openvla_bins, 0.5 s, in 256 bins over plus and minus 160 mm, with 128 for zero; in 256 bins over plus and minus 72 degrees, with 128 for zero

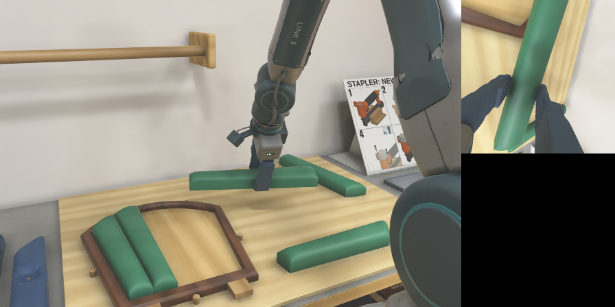R 62 32 905, -9 62 78, -13 -78 61, 48. Base. Camera 446, 0 -94 -34

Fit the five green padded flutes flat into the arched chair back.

100 135 105 128 100 116 111 128 128 128
